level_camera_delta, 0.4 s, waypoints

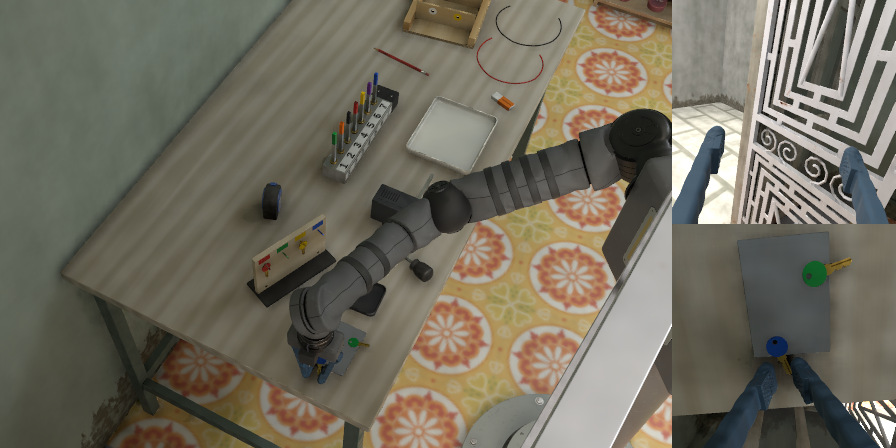R -9 1492 700, 0 100 0, 92 0 -39, 17. L 485 1279 46, -99 7 -8, -8 -3 100, 124. Camera 1508, 2 81 58, 100 -2 0

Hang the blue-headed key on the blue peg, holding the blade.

R497501501500500500500 L500500500
